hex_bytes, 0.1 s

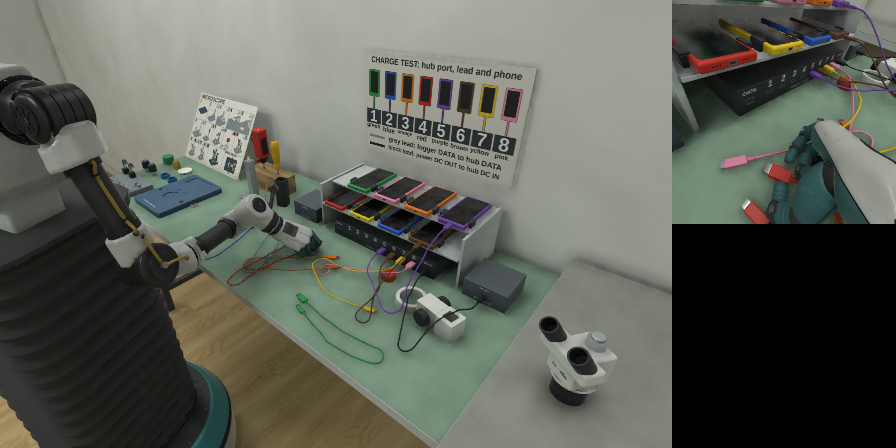R -117 695 999, 13 90 42, 95 1 -31, 13, tips 18 27 106, 17 67 108, 6 44 74, -10 41 65, -21 39 59. Base. Camera 1442, -2 52 85, 100 4 0

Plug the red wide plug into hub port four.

800800800800800800E1F8018207FF8097E27FE800800800800800800800800800800800800
